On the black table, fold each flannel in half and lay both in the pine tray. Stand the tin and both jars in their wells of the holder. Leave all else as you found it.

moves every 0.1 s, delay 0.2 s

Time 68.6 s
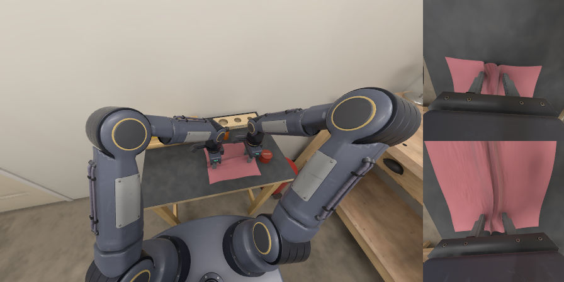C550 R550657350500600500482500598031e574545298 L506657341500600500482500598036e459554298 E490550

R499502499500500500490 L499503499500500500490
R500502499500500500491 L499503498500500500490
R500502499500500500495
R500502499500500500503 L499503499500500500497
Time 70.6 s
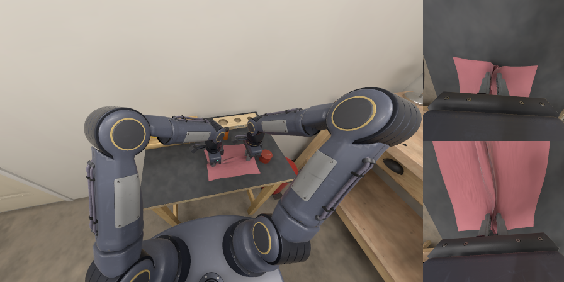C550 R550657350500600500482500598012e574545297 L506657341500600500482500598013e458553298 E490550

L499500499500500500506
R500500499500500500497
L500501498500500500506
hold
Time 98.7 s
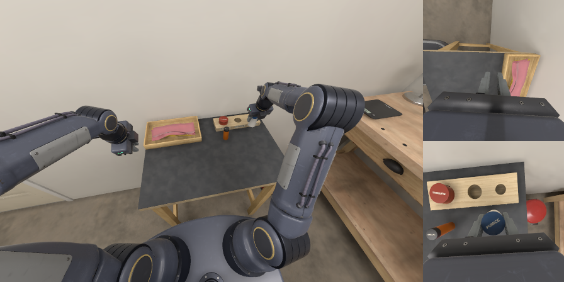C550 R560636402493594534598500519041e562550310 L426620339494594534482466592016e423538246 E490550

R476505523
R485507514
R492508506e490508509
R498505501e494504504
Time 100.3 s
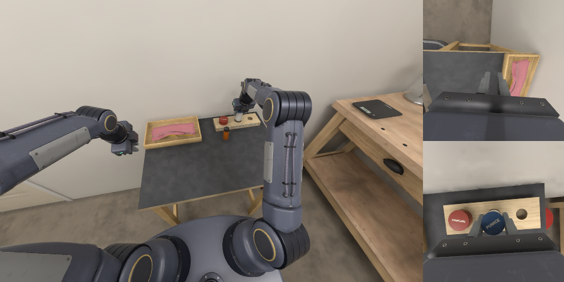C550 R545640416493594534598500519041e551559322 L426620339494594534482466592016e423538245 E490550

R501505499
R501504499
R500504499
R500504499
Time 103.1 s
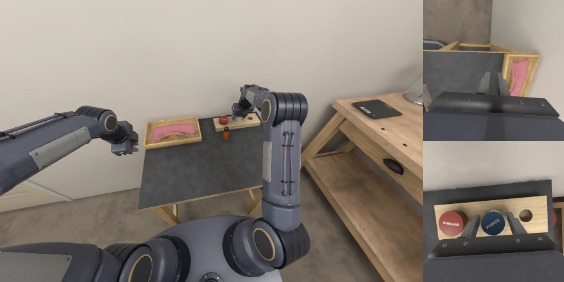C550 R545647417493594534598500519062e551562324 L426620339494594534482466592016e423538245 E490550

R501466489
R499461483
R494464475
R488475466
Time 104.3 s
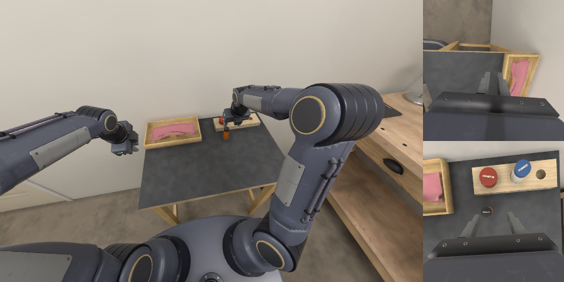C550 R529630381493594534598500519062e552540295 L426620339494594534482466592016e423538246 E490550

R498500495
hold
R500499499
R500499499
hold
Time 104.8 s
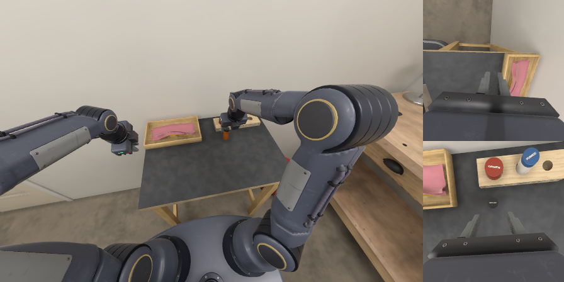C550 R526630376493594533598500519062e552538291 L426620339494594534482466592016e423538246 E490550

hold
R500506503500500500492
R499514507
R498526512
R497532516
R497533516
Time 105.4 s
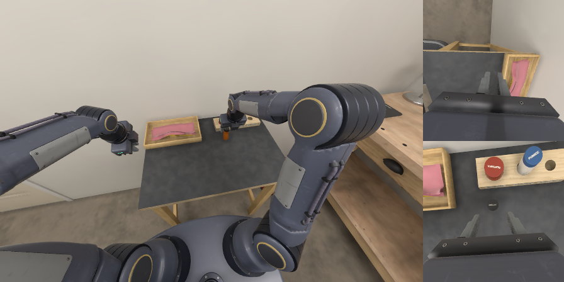C550 R526634378494594533598500519062e551539293 L426620339494594534482466592016e423538246 E490550

R497528514
R498518509
R500510505
R500504501
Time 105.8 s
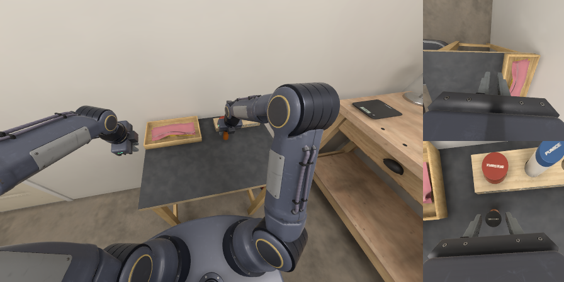C550 R524647384494594533598500519054e546545303 L426620339494594534482466592016e423538245 E490550

R500501500
hold
hold
R501499499500500500466
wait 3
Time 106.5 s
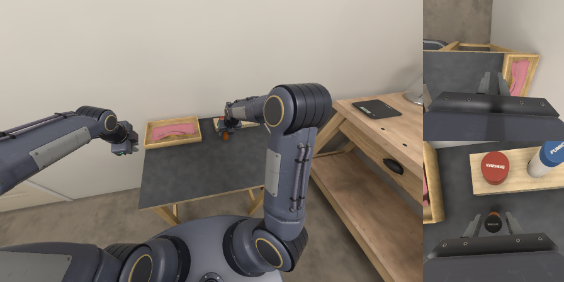C550 R524649385493594533598500519054e545546306 L426620339494594534482466592016e423538245 E490550

hold
hold
hold
hold
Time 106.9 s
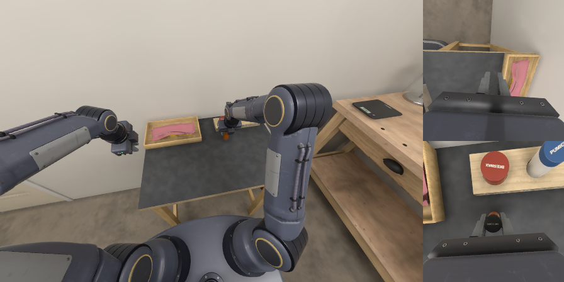C550 R524649385493594533598500519029e545546306 L426620339494594534482466592016e423538245 E490550

R501497500
R502492501
R503483502
R505474504
R508466506
R510460507
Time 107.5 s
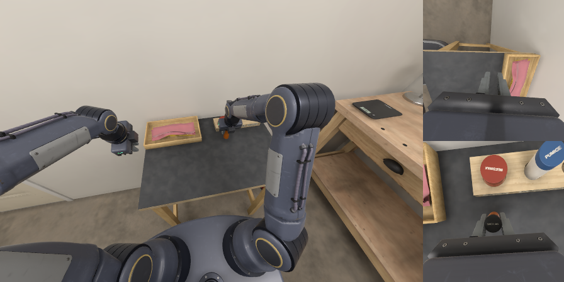C550 R525646386493594533598500519029e546545305 L426620339494594534482466592016e423538245 E490550

R513460510
R517466513
R523476519
R531484526
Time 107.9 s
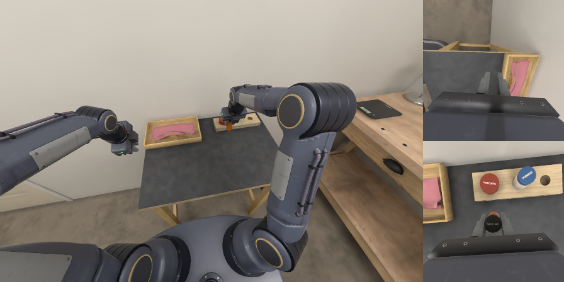C550 R529631389493594533598500519029e550543301 L426620339494594534482466592016e423538246 E490550

R536493530
R540498533
R540499533
R542499534
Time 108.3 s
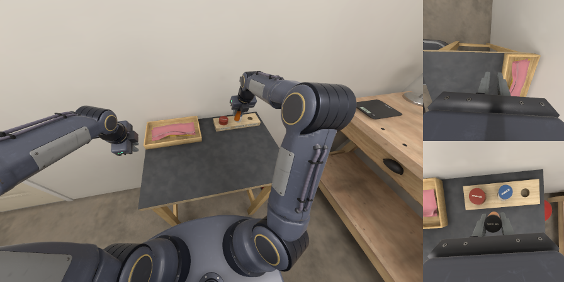C550 R541624400494594533598500519029e554546306 L426620339494594534482466592016e423538246 E490550

R537501531
R533505528
R524512520
R516519513
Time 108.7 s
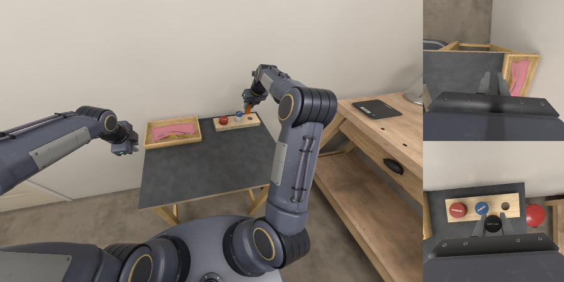C550 R557624414493594533598500519029e558555317 L426620339494594534482466592016e422538245 E490550

R509524506
R503525502
R501522499e496505505
R499515499e496504504
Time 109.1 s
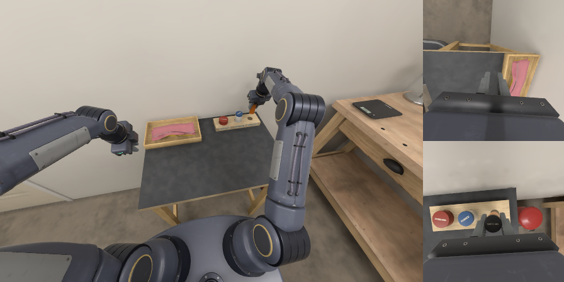C550 R564632420493594533598500519029e561562324 L426620339494594534482466592016e422538245 E490550

R499508499
hold
hold
hold
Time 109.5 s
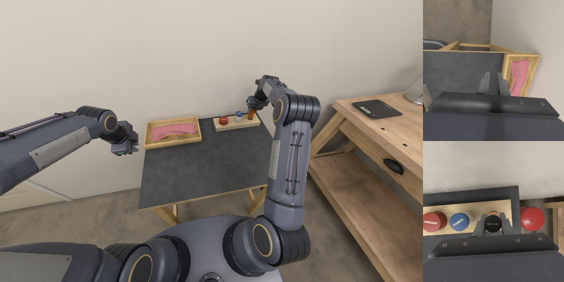C550 R564639420494594533598500519029e560564325 L426620339494594534482466592016e423538245 E490550

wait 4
R500500499
R500502499
R500503499
R500504500
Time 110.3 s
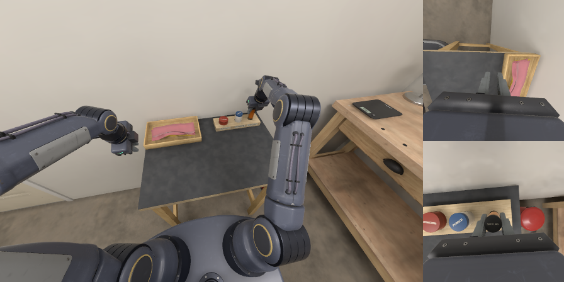C550 R565639420494594533598500519029e560564325 L426620339494594534482466592016e423538245 E490550

R500504500
R500505499
R499505498
R499505499
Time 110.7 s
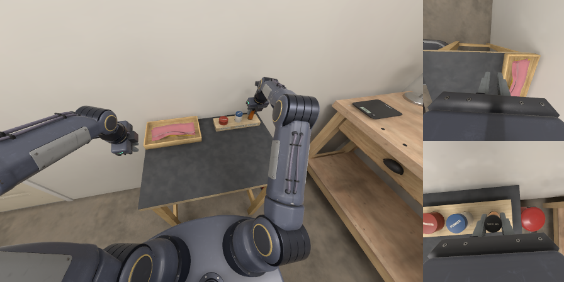C550 R565641421494594533598500519029e560565326 L426620339494594534482466592016e422538245 E490550

R500504500
R501505499
R500505499
R500505499
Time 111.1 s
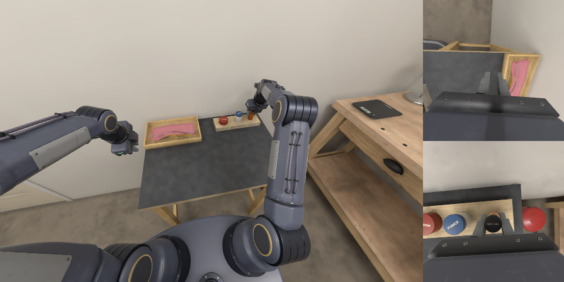C550 R564644421494594533598500519029e560565326 L426620339494594534482466592016e422538245 E490550

R500504499
R500504499
R500504499
R500504499
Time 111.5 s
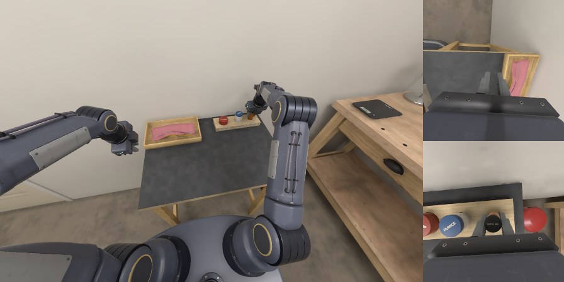C550 R564646420493594533598500519029e560566327 L426620339494594534482466592016e422538245 E490550

R500503498
R500499499
hold
hold
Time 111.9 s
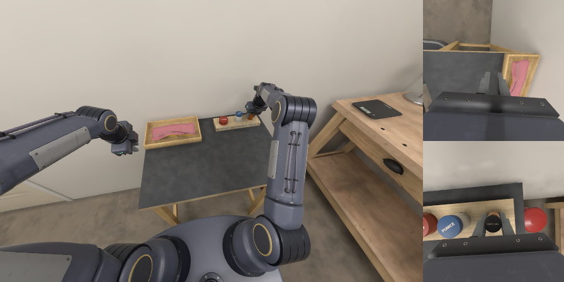C550 R564647421494594534598500519029e561566327 L426620339494594534482466592016e423538245 E490550

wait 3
R500499499500500500521
R500499498
hold
hold
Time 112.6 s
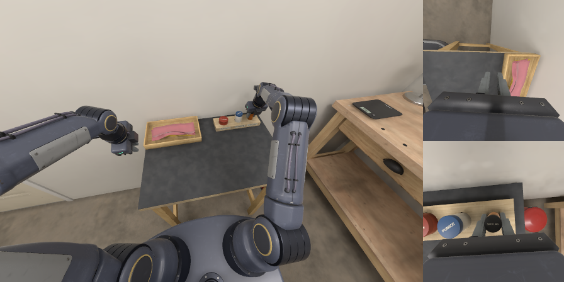C550 R564647421493594533598500519029e560566327 L426620339494594534482466592016e422538245 E490550

hold
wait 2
R501496498
R501491496
R501481492
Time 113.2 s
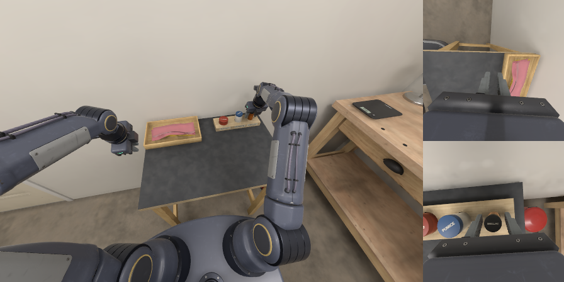C550 R564647420493594533598500519050e560566327 L426620339494594534482466592016e422538245 E490550

R502472488
R503466481
R505466473
R507467464
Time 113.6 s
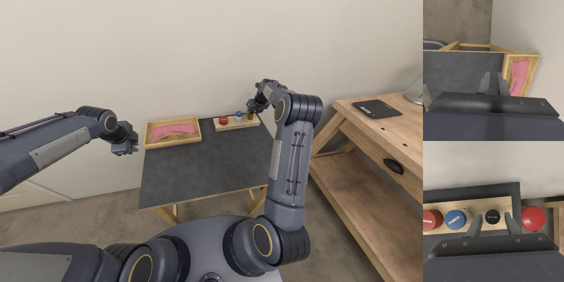C550 R565640418494594533598500519050e561562323 L426620339494594534482466592016e422538245 E490550

R508470455
R509475453
R509478455
R506483464
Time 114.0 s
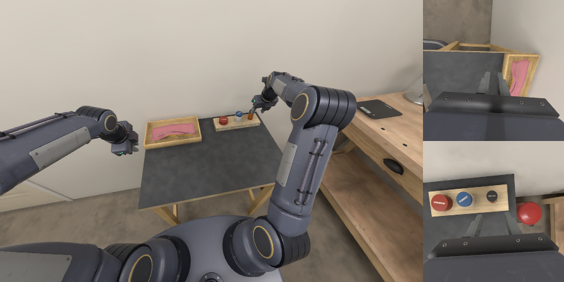C550 R568627404493594534598500519050e564550309 L426620339494594534482466592016e422538245 E490550

R504488474
R503494486
hold
R500499498
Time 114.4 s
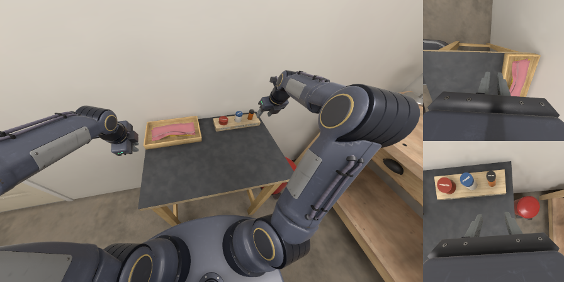C550 R570620390494594534598500519050e568542295 L426620339494594534482466592016e422538246 E490550

hold
hold
hold
hold
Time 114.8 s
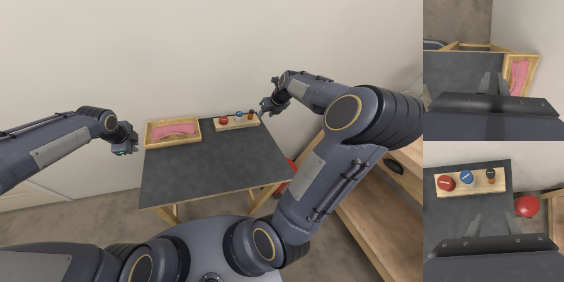C550 R571620388493594533598500519050e568542294 L426620339494594534482466592016e422538246 E490550

hold
hold
hold
hold
